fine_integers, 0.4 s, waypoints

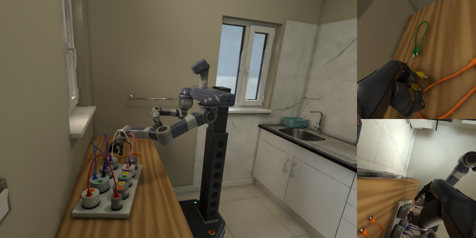R 348 -168 981, 60 58 -54, -69 72 0, 19, tips 15 23 124, 15 70 125, 7 44 74, -10 40 66, -21 39 59. L 622 -50 860, 0 0 -100, -59 81 0, 11, tips 18 -28 106, 18 -66 107, 6 -43 74, -10 -40 66, -22 -39 59. Base. Camera 604 1325 1504, -28 -92 -26, -96 27 6
34779,-16753,98097,-8136,20209,4445,1864,1538,2346,12444,1506,7032,12521,669,4388,7420,-959,4014,6615,-2108,3885,5926,62240,-5014,85954,-9661,29890,20,1125,1754,-2837,10636,1772,-6583,10750,633,-4341,7409,-986,-4045,6576,-2152,-3935,5937,0,0,0

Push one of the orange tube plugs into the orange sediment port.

34795,-16734,98091,-8133,20208,4453,1843,1516,2319,12456,1463,6998,12524,661,4368,7383,-969,4035,6551,-2131,3929,5914,61556,-5674,83719,-10275,29693,34,1140,1770,-2836,10648,1769,-6594,10755,631,-4344,7443,-986,-4045,6579,-2133,-3936,5948,-2,6,-3
